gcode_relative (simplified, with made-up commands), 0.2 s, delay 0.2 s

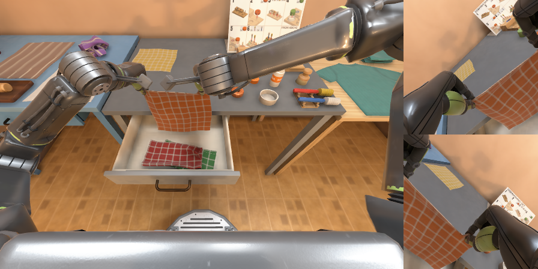R 513 2 976, 29 0 -96, 95 15 29, 0, tips 13 42 124, 17 51 125, 6 45 62, -10 42 56, -22 42 51. L 512 193 979, 29 0 -96, -95 14 -29, 0, tips 9 -43 125, 17 -50 125, 6 -45 63, -10 -43 56, -22 -41 51. Base. Head 0 54. Camera 95 1 1304, 58 0 -82, 0 -100 0

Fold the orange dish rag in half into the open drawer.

T1 G91 G1 X0.1 Y0.4 Z-9.6 A0.2 B0.3 C0.0 S0.4
T2 G91 G1 X0.0 Y-0.3 Z-10.1 A-0.1 B0.7 C-0.1 S0.0
